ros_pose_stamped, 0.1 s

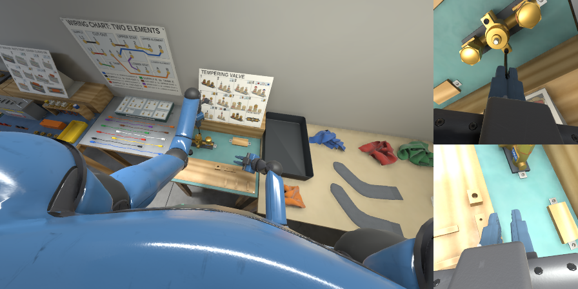R 443 -40 130, 36 69 -63, 93 -17 34, 18. L 611 227 176, 1 0 -100, 69 72 0, 4. Base. Head 11 60. Camera 95 12 882, 49 9 -87, 19 -98 0
right_pose: {position: {x: 0.4427, y: -0.0397, z: 0.1301}, orientation: {x: -0.648, y: -0.630, z: -0.406, w: 0.134}}
right_gripper: {position: 0.0177}
left_pose: {position: {x: 0.6111, y: 0.2271, z: 0.1761}, orientation: {x: 0.374, y: 0.927, z: 0.000, w: 0.003}}
left_gripper: {position: 0.0041}
base: {forward: 0.0000, left: 0.0000, turn_left: 0.000}
head: {pan: 0.188, tilt: 1.050}

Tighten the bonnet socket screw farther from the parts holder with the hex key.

right_pose: {position: {x: 0.4431, y: -0.0397, z: 0.1300}, orientation: {x: -0.648, y: -0.630, z: -0.406, w: 0.134}}
left_pose: {position: {x: 0.6114, y: 0.2271, z: 0.1717}, orientation: {x: 0.370, y: 0.929, z: -0.002, w: -0.001}}
left_gripper: {position: 0.0005}
base: {forward: -0.0001, left: 0.0000, turn_left: 0.000}
head: {pan: 0.187, tilt: 1.050}
